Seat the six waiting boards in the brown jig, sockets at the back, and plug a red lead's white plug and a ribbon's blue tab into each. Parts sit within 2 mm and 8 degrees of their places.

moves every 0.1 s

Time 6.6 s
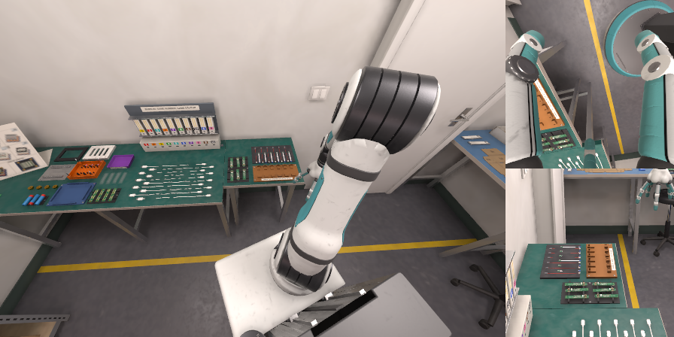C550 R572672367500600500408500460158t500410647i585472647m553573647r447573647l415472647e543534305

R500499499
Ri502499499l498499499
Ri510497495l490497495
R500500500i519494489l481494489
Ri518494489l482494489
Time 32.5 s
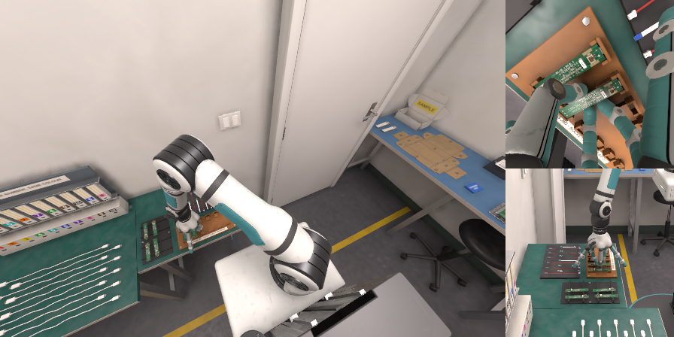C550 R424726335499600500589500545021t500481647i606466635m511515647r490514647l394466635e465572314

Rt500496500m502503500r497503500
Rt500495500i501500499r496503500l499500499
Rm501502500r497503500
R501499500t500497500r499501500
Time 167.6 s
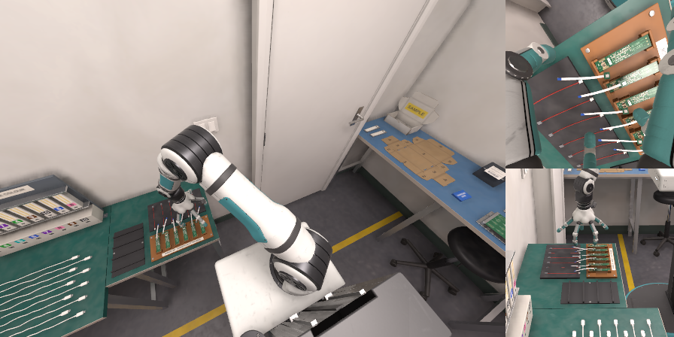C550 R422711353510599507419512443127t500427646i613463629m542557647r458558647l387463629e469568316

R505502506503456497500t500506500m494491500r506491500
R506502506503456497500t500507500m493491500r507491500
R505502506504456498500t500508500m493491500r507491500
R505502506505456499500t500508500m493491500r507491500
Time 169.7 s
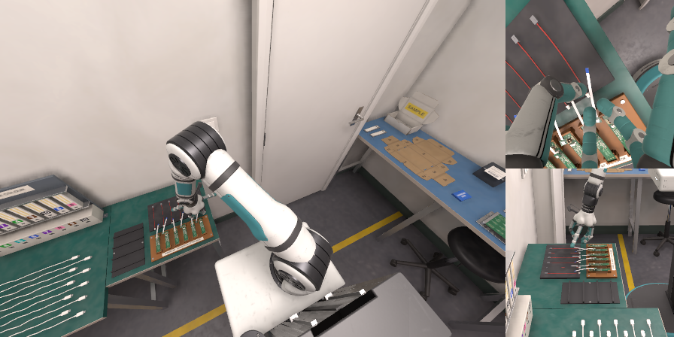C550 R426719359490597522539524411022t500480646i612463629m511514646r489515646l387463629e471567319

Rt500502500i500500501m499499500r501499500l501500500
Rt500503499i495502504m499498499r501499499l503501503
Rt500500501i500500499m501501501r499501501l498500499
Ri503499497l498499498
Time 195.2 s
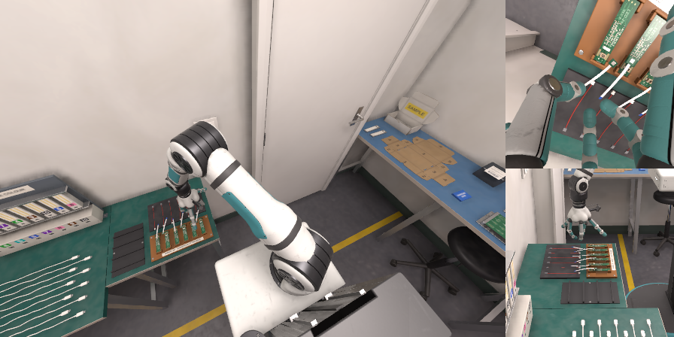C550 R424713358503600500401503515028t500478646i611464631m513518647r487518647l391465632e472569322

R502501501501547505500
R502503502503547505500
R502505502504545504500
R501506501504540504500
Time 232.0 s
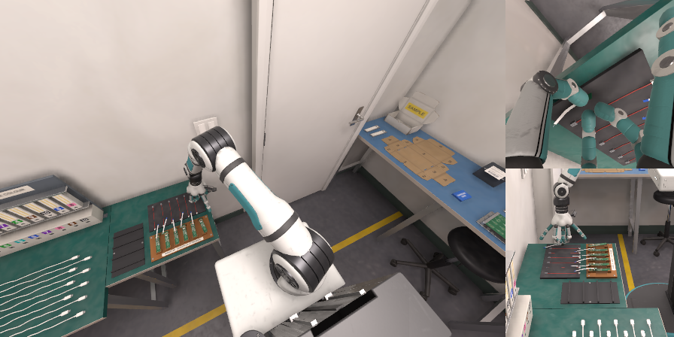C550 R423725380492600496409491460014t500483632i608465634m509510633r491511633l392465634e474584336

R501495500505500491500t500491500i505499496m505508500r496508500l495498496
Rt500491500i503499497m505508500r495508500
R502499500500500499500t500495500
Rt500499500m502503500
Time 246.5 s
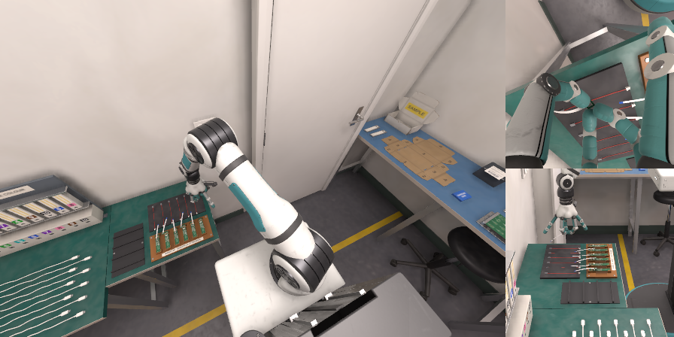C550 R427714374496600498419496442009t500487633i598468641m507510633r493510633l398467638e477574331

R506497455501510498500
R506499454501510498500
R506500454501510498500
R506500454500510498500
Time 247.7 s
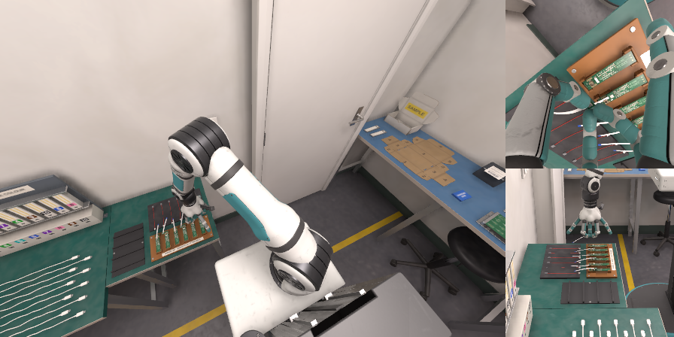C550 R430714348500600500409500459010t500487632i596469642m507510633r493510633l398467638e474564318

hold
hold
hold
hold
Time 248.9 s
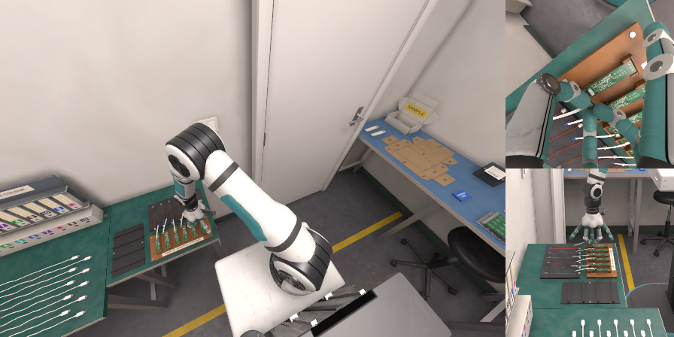C550 R431722345500600500409500459010t500487632i594469643m507510633r493510633l398467638e471568319

R504511493
R503508495
R502506498
hold
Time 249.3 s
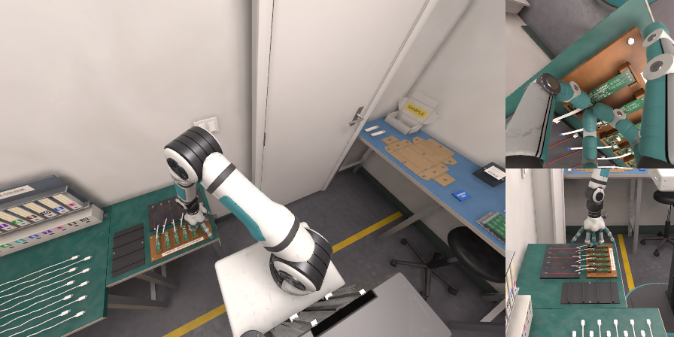C550 R432726343500600500409500459010t500487632i594469643m507510633r493510633l398467638e469571319

hold
hold
hold
hold
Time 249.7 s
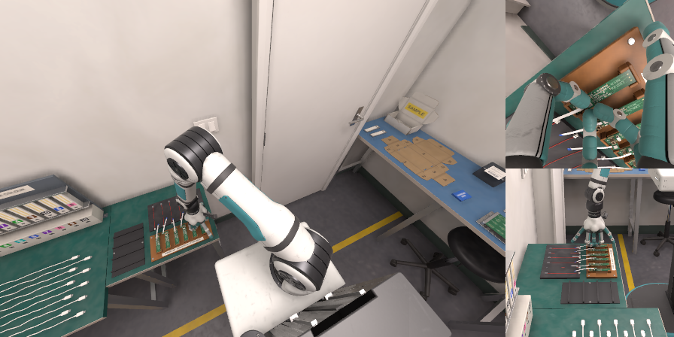C550 R432726343500600500409500459010t500487632i594469643m507510633r493510633l398467638e469571319

hold
Rt500502499m499498499r501499499
Rt500499500m500499500r500499500
Rm500501500r500501500
Rt500499500m501501500r499501500
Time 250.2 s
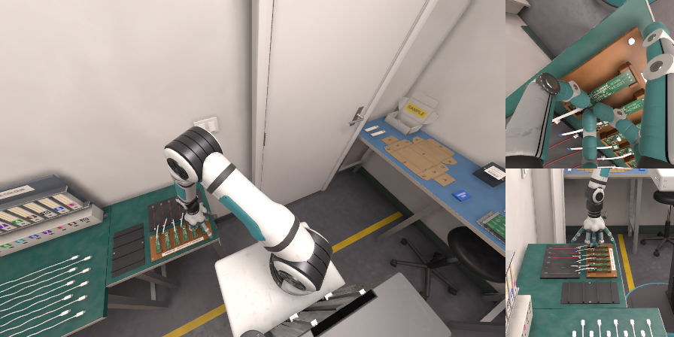C550 R432726343500600500409500459010t500486632i594469643m508510633r492510633l398467638e469571319

Rt500497500i505498497m502503500r498503500l497499498
Rt500496500i512496492m503504500r497504500l493498495
Ri512496492l492498493
Ri510497492l493498494
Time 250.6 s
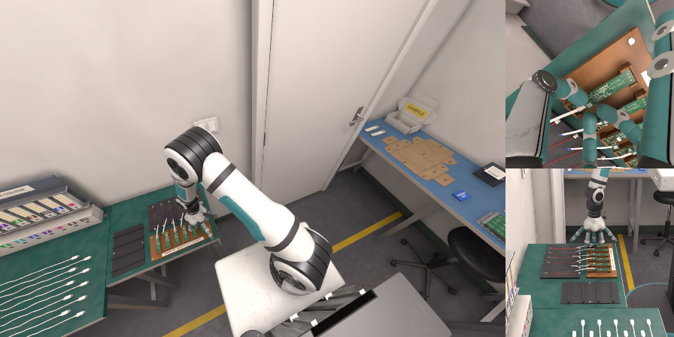C550 R432726343500600500409500459018t500483632i604466637m510514633r490514633l393465635e469571319

Ri508498493l495498495
Ri504499497l497499497
Ri503499497
Ri504499497
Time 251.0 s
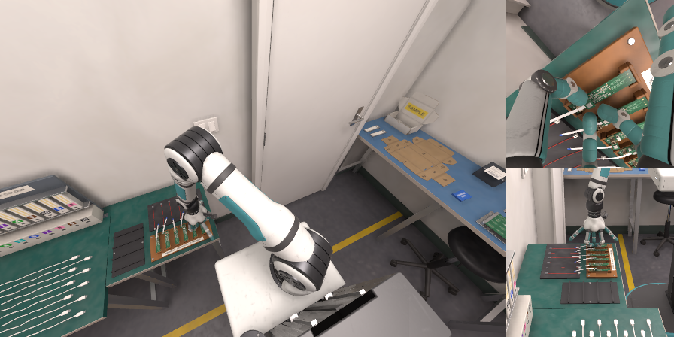C550 R432726343500600500409500459020t500482632i609465633m511514633r489515633l388464630e469571319

Ri504499496l499500499
R501497499
R501494499i502499498
R501491500
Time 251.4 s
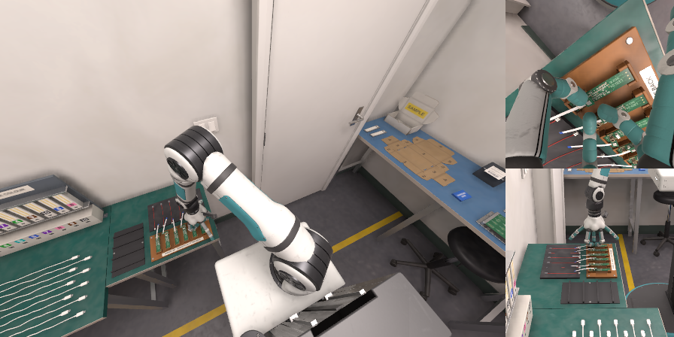C550 R432725343500600500409500459020t500482632i612464630m511514633r489515633l387464629e469570319

R501487501
R500484502
R500483502
R501487502
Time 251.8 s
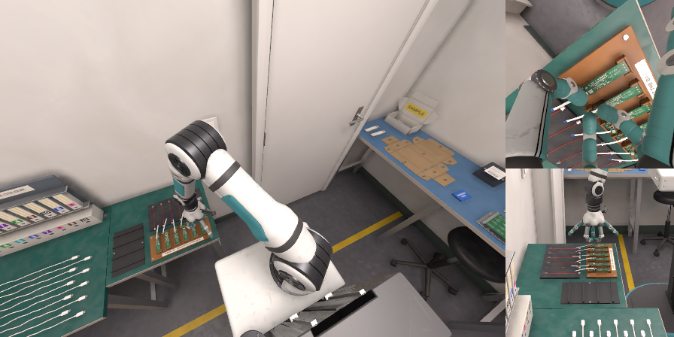C550 R431718344500600500409500459020t500482632i613463629m511514633r489515633l387463629e472566318

R501493501
hold
hold
Rt500499501
Rt500491507m505507506r495507506
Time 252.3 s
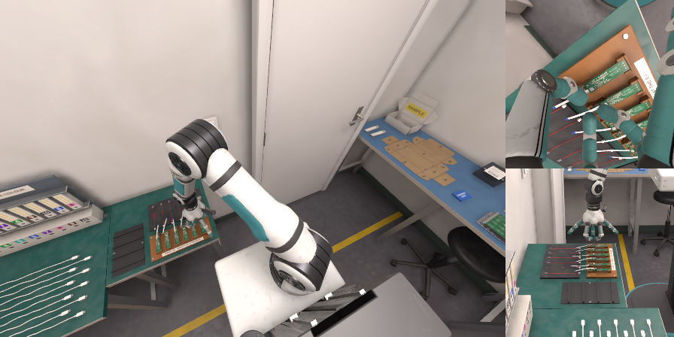C550 R431717344500600500409500459021t500481633i613463629m511515633r489515633l387463629e472565317

Rt500470516m518525516r482525516
Rt500449516m533545516r467545516
Rt500442506m533546507r467546507
Rt500458498m524534498r476533498
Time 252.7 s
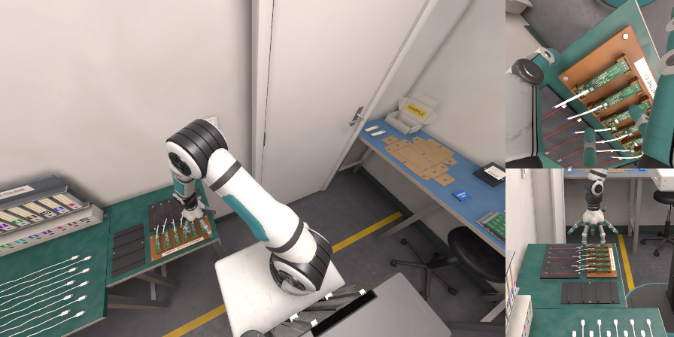C550 R431717344500600500409500459120t500431651i613463629m540554651r460555651l387463629e472565317

Rm513518495r487518495
Rm506508497r494508497
hold
hold
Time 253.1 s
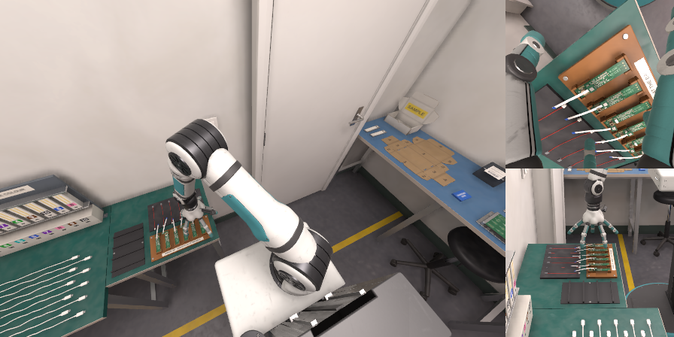C550 R431717344500600500409500459158t500410647i613463629m552572647r448572646l387463629e472565317

hold
R500497501501493499500t500505500m499498500r501498500
R499496503501486498500t500509500m497496500r503495500
R499495504501483498500t500511500m495493500r505493500
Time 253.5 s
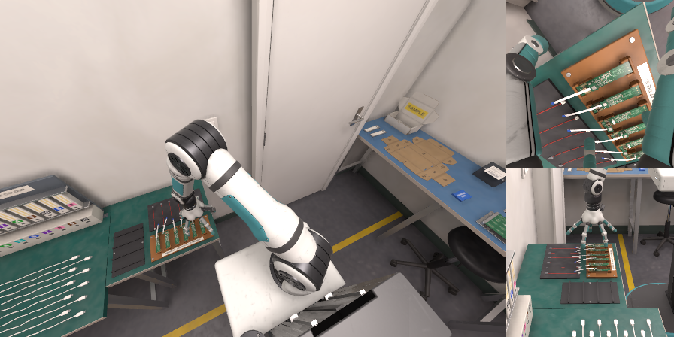C550 R431716345502600501415502447153t500417647i613463629m550569647r450568647l387464629e472565317

R499495504501483499500t500510500m494492500r506492500
R499494504501483499500t500508500m494492500r506492500
R499494504502484498500t500506500m494492500r506492500
R499495504502484498500t500504500m494491500r507491500
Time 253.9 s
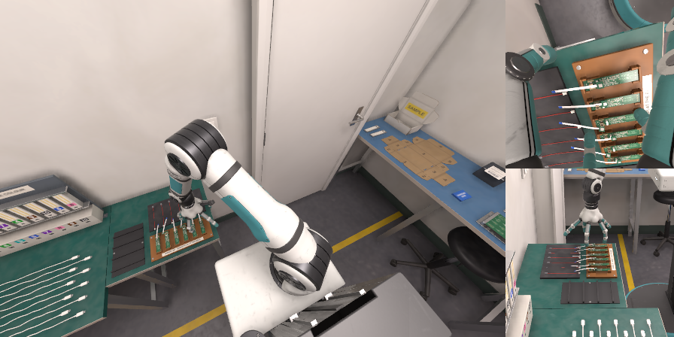C550 R430714347504600504432505427129t500428647i613463629m543559647r457558647l387464629e472564316

R499495503502483499500t500505500m493491500r507491500
R499495503502483499500t500506500m493491500r507491500
R499495504502483499500t500507500m493491500r507491500
R499496504502484499500t500507500m493491500r507491500
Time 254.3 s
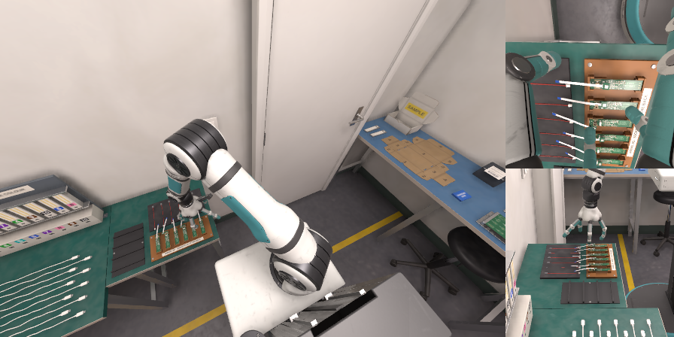C550 R429713350504600508454509412105t500435647i613463629m534548647r466547647l387464629e472564316

R499497504503484499500t500508500m493491500r507491500
R499498505503483499500t500508500m493491500r507491500
R499498505503483499500t500508500m493490500r507490500
R499499505503484500500t500508500m493490500r507490500
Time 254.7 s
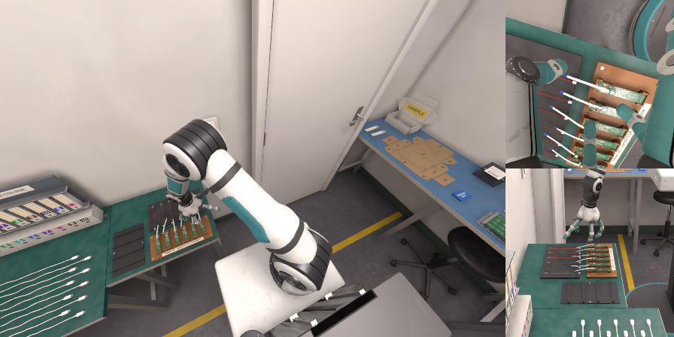C550 R428712352503599513478513403080t500445647i613463629m526536647r474536647l387464629e472563315

R499500505503484500500t500509500m493490500r507490500
R499500506503483500500t500510500m493490500r507491500
R498500506503483500500t500511500m493491500r507491500
R499500505503484500500t500511500m493491500r507490500
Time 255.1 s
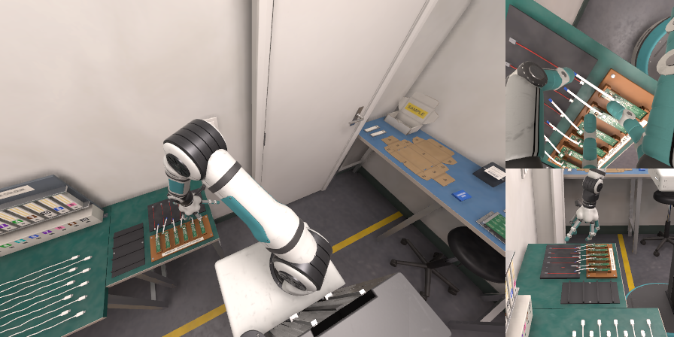C550 R427713355499598517504518402053t500458647i613463629m518525647r482525647l387464629e472564315

R499500505503484500500t500511500m493490500r507490500
R499500506503484500500t500511500
R499500506503484501500t500511499m497494499r503495499
R499500506503483501500t500511499m497496499r502496499
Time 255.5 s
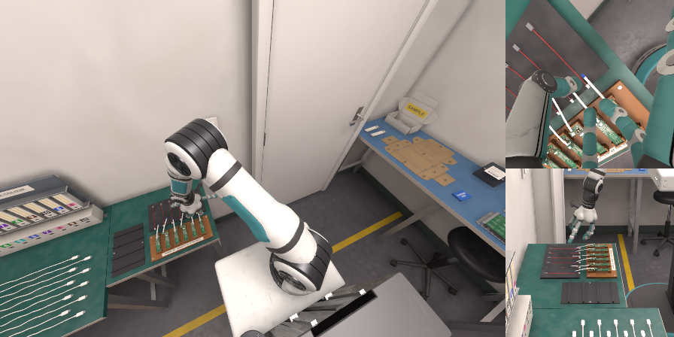C550 R426713358494598521528522407030t500472646i613463629m512516647r488517647l387464629e473564316

R499500506503484501500t500511500
R500500503502491501500t500501499m498498499r502498499l501500501
Rt500502498i495502504m497496498r503496498l504501503
Rt500502500i501500500m500500501r500500501l499500500
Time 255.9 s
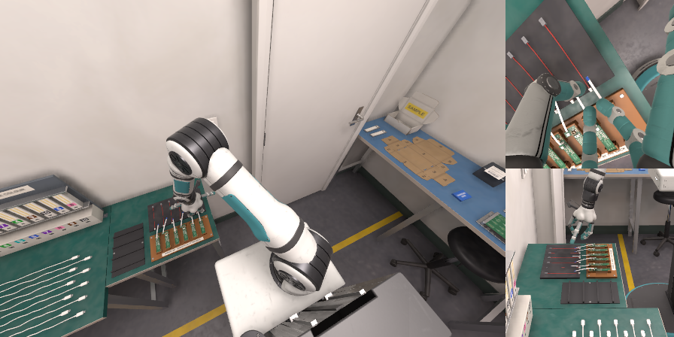C550 R425713359491597522539524411020t500478645i610464631m509513646r490513645l389464631e473564317

Rt500502501m501501501
Rt500502501r499501501
Rt500501500i501500500m500499499r501499499l501500500
Rm501500500r500500499l501500500
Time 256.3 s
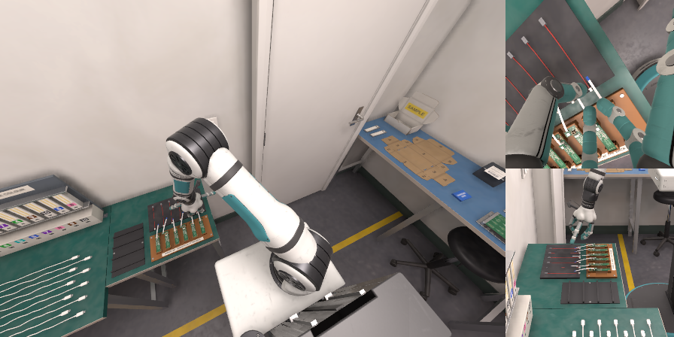C550 R425713359491597522538524411020t500480646i614463628m510514646r490514646l388464630e473564317

Ri499500501m500499500r500500499
Rt500504499i498500502m498497499r502498499l501500501
Ri496501503l502501503
Ri495502504l504501503
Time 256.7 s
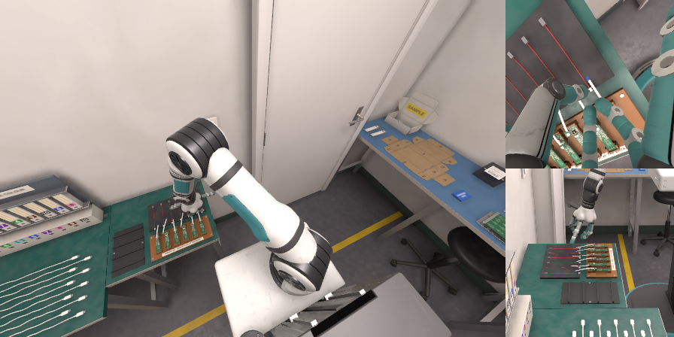C550 R425713359491597522538524411015t500483645i610464632m509512646r491512645l388464630e473564317

Rt500499501i502499498m501503501r498502501l499500499
R501500500
R501509500
R501516500
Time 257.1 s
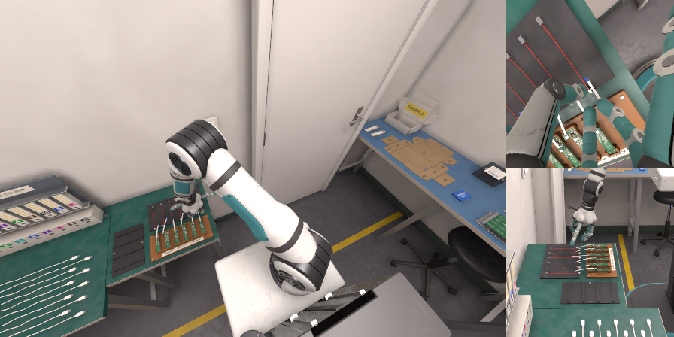C550 R425716359491597522538524411019t500482646i612463630m510514647r490514646l388464629e472565318

R501511500i501500499
R501503499
hold
hold
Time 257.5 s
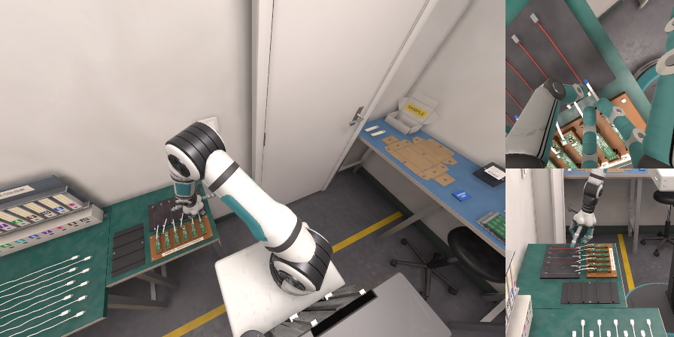C550 R425718359491597522538524411019t500482646i613463629m510515647r489514646l388464629e471567318

R501505499501499501500
R502511498503498502500
R502513497504499502500
R501512497503499502500
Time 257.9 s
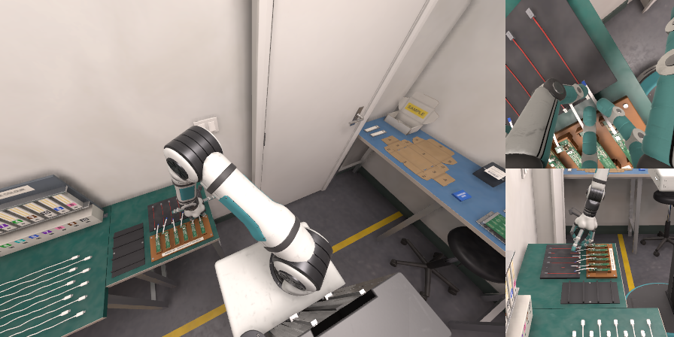C550 R425723358488596526540529413019t500482646i613463629m510515647r489514646l388464629e469570319

R502510498502499501500
R502508499
R501505500
hold
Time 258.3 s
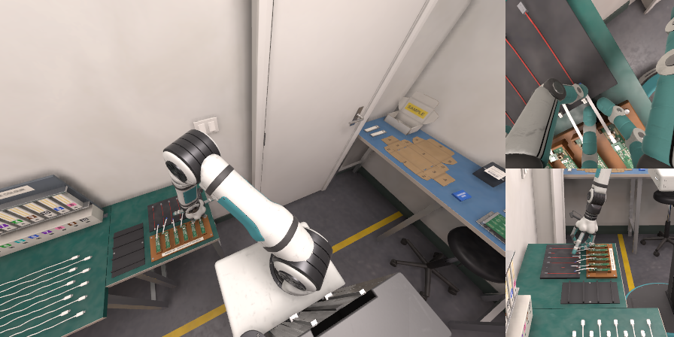C550 R425727358488596527540530413019t500482646i613463629m511514647r490514646l388464629e467573319

hold
Rt500501500m498500500
Rt500504500m497498500r502497501
Rt500502499i499500501m498498499r501499500l501500501
Rt500504498i495502505m496497498r502497498l503501503
Rt500504498i494502505m496497498r503497498l505501504
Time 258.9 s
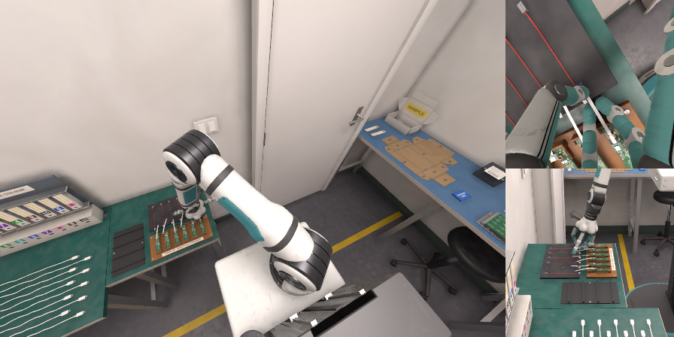C550 R425727358487595527540530413014t500486645i612464630m510511646r491512646l388464630e467573319

R501496500499500500500i494502505r502498499l506502505
R501492500498500499500i496501504l506502505
R501490500497500499500i494502504l505502504
R501491500496500499500t500499500i496501503l506502504
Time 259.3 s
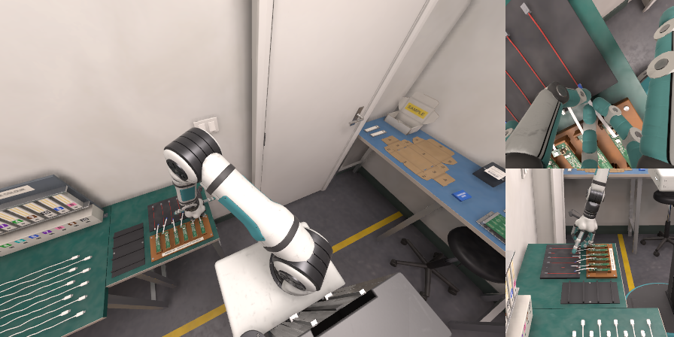C550 R425724358489596524541527413008t500489644i605466636m507509645r492510645l395466636e469571319

R501492500t500498503i508498493m500501502r500501502l492497493
R502494499499500499500t500500503m499499502r501499502
R502496498t500502501m498498501r502498501l491497493
R501496498t500505500i505498495m497496500r503496500
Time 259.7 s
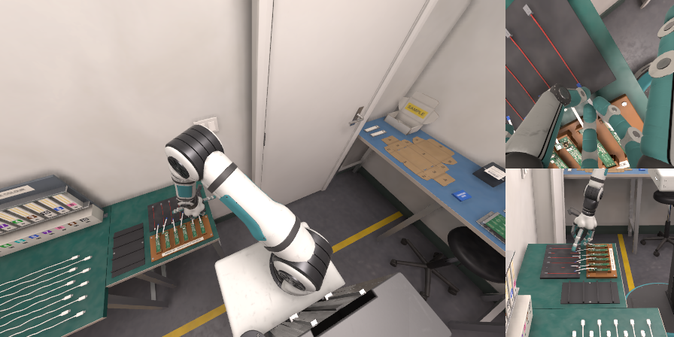C550 R425722358490597522541524412009t500488647i610465632m507509647r492511647l389464631e470570319

R502495498t500505500m496495501r504495500
R502495499t500505500m495495502r504494501
R501495499t500505500m494494500r505494501
R501494499t500506500m494494498r506493499
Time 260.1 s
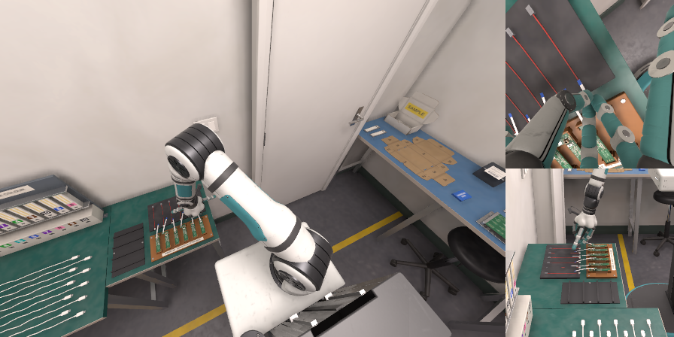C550 R425720358490597522541524412000t500493648i610464632m505506651r494507650l387463629e470568318

R501493499t500507500m494494497r506493497
R502493500t500507498i502499498r506494497l501500501
R502495500t500508494i499500500m493492495r507492495l503501503
R501497500i497501502l505502505
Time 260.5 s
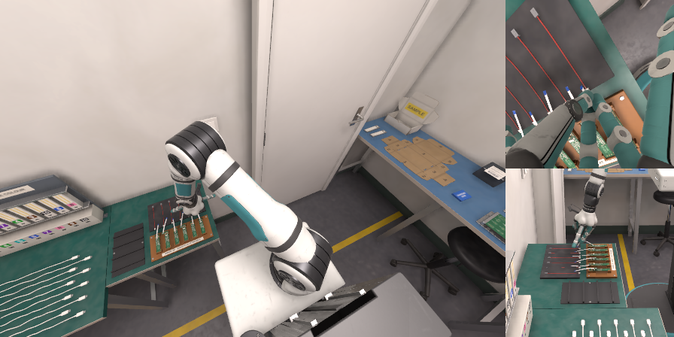C550 R425718358490597522541524412000t500495649i609464632m506504651r494504650l388463630e471567318

Ri497501503l506502505
Ri499501501l505502504
Rl504501503
Ri499500500l505502504
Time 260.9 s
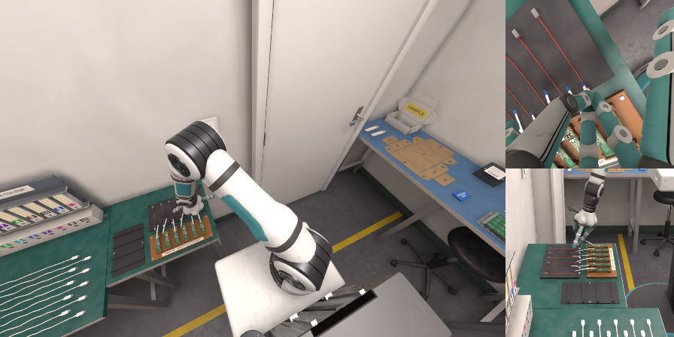C550 R425718358490597522541524412000t500494648i605466636m507503650r495503650l394466635e471567318

Ri498500501l505502504
Ri497501502
Ri495502503
hold
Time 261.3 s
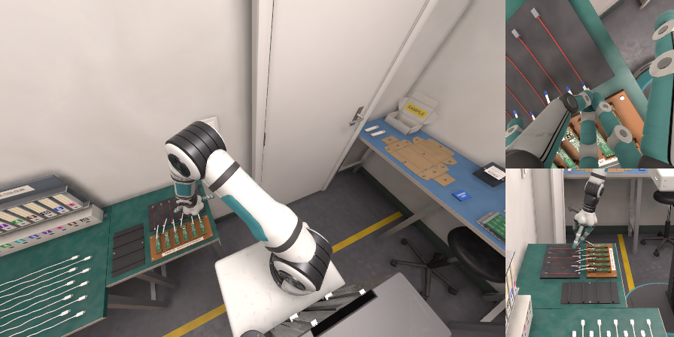C550 R425718358490597522541524412000t500494648i602467638m507503650r495503650l399467639e471567318

R501498499i496501503
R502492497499501500500
R504485496498502499500
R505487497494504497500i499500500
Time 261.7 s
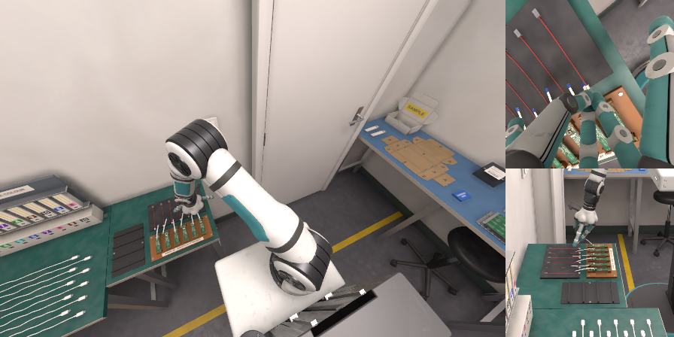C550 R426715357491597520540522411000t500494648i598468641m507503650r495503650l399468639e473564317

R504492499490506495500i501500499
R503496499488507494500i500500499
R504497499485508494500
R505497500482510494500i499500501
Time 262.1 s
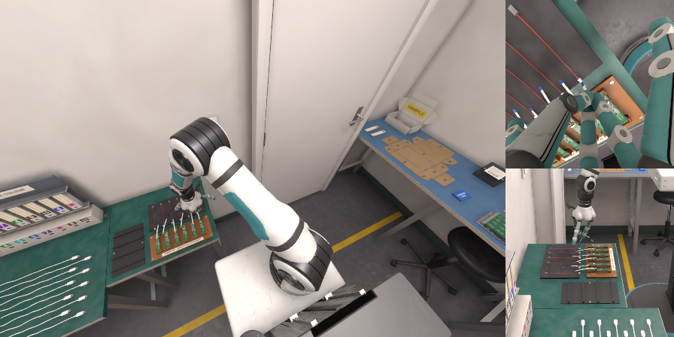C550 R428713356501600503531502405000t500494648i598468640m507503650r495503650l399468639e474566320

R505497500480511494500
R505498500479512494500
R506498499480511495500
R507499497482510497500
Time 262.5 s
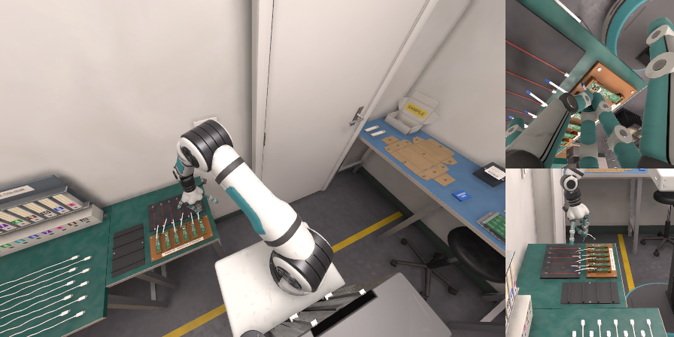C550 R429712355507597475515474405000t500494648i598468641m507503650r495503650l399468639e474574329

R508499494486508498500
R508501491491505499500
R507501489
R508502487499501500500
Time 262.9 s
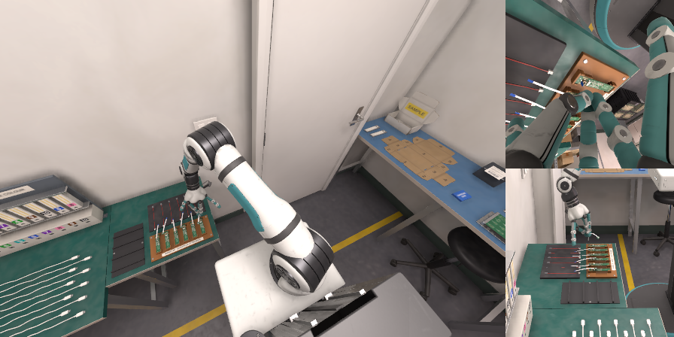C550 R432712351506590457505457410000t500494648i597468641m507503650r495503650l399468639e475577332

R507501490
hold
hold
hold
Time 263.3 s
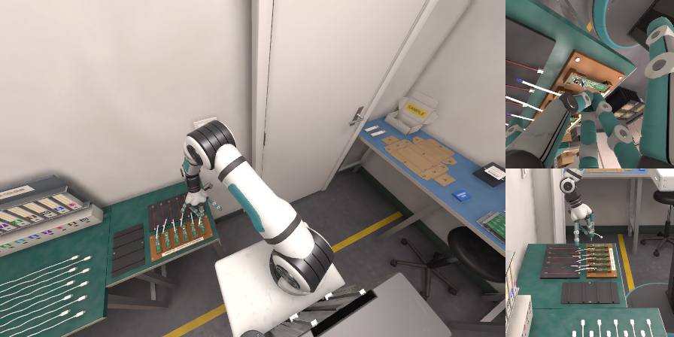C550 R434713349506590457504457410000t500494648i597468641m507503650r495503650l399468639e475576332

hold
hold
hold
R500501498498500499500
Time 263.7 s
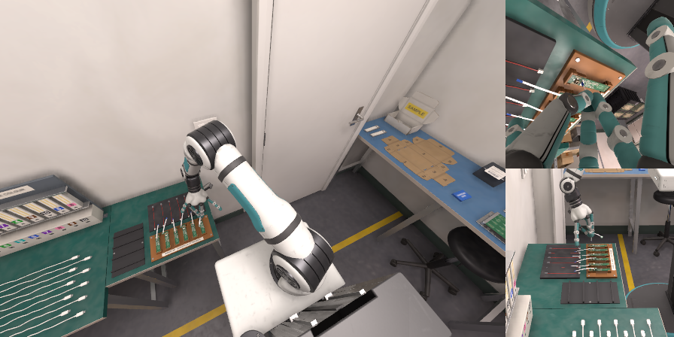C550 R434713349506590457504457410000t500494648i597468641m507503650r495503650l399468639e475576332

R498503497496500498500
R498503497495500498500
R498503497495500499500
R499502497
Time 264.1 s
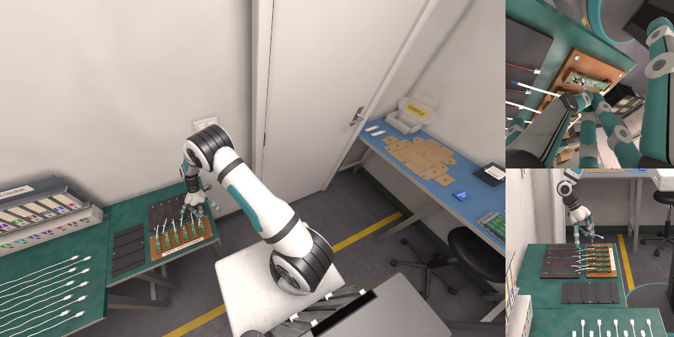C550 R432714347508587451503451413000t500494648i597468641m507503650r495503650l399468639e474581333

hold
R501500498500500500500
R500500498
R500500498
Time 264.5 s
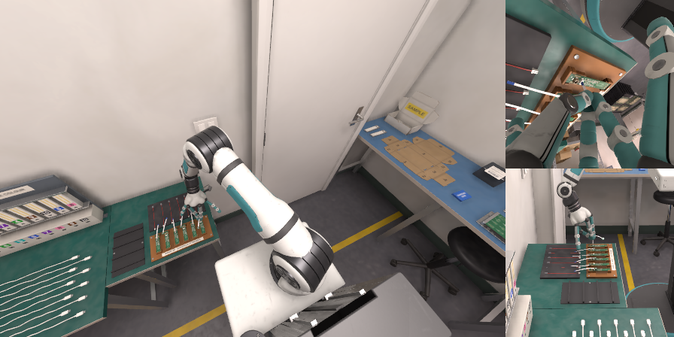C550 R432715346508586450503450414000t500494648i597468641m507503650r495503650l399468639e473581333

R500500498
R501501498
R501501498
hold
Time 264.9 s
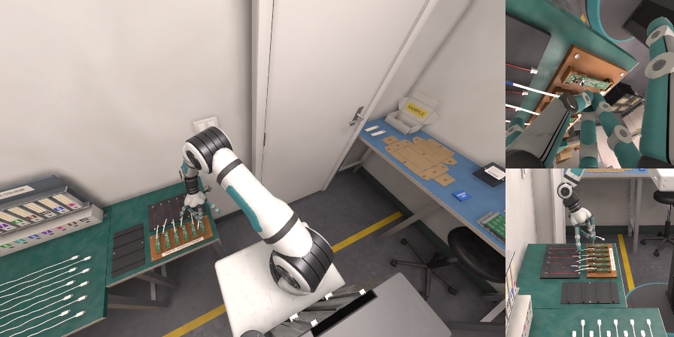C550 R432716346508586450503450413000t500494648i597468641m507503650r495503650l399468639e473582333

R503499499
R503499500
R503499501
R501499500500500498500
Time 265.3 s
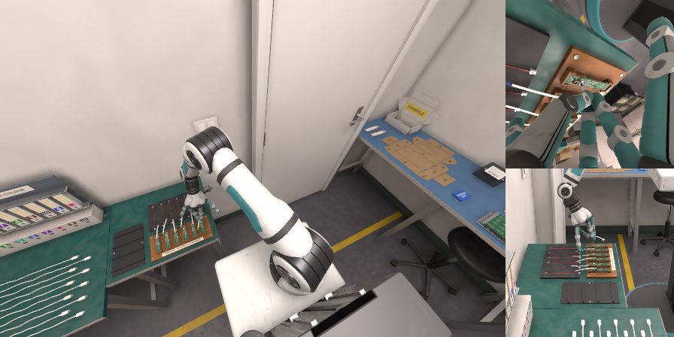C550 R432716346508586450503450413000t500494648i597468641m507503650r495503650l399468639e473582333

R499499500500500497500
R498500500501500497500
R499500500501500497500
R500499500500500498500
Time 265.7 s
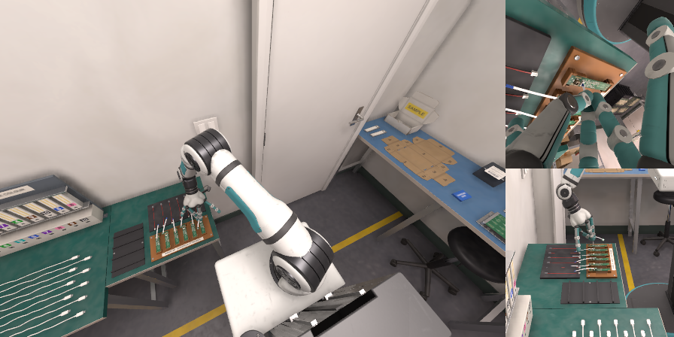C550 R432716346513586451500451413000t500494648i597468641m507503650r495503650l399468639e472583333

hold
hold
R501499499
hold
